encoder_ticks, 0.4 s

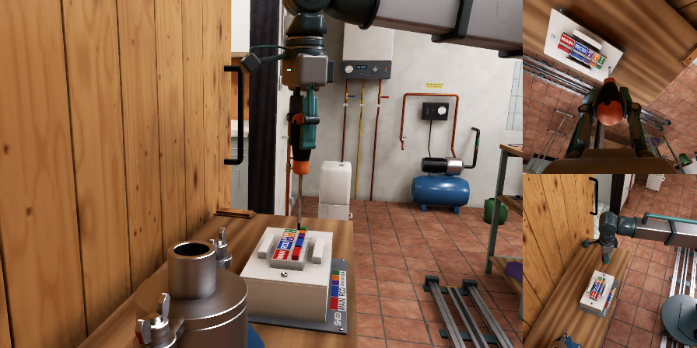R joints -19 96 117 117 0 -96 167, 702 224 224, 0 -1 -100, 53 -85 1, 32. Torso joints 690. Camera 629 918 309, 19 -96 -21, -98 -20 2
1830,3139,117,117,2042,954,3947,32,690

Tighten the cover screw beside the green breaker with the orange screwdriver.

1829,3144,116,116,2041,953,3470,1,691
